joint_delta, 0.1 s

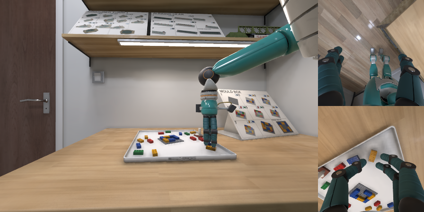R joints 99 131 -90 128 102 -69 -95, 299 -477 38, -1 1 -100, -38 92 1, 26, tips 0 -19 145, 12 30 147, -12 18 147. L joints 138 69 -85 103 -63 95 -26, 470 156 219, 0 0 -100, 0 -100 0, 126, tips 0 75 145, 12 -74 147, -12 -74 147. Torso joints 385. Base. Head -46 0. Camera 158 -65 162, 70 -72 0, -72 -70 0

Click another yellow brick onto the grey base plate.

R492494490503489517501501t500500500i500500500m500500500 B500500500 E501500
